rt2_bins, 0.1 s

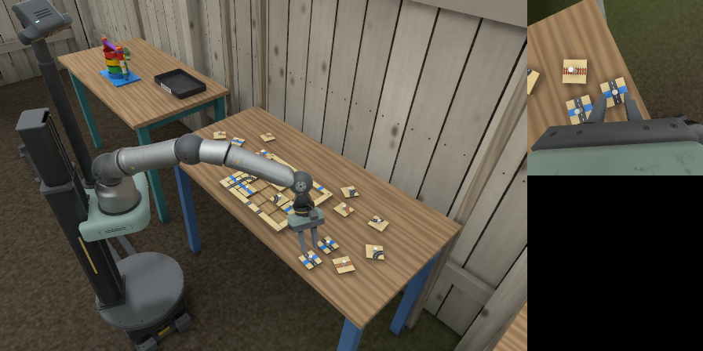R 651 -454 844, 4 -42 -91, -100 -8 0, 31. Base. Camera 285 -1169 1809, 22 74 -64, 96 -28 0

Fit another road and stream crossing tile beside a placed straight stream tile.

0 129 125 123 128 128 128 183 128 128 128
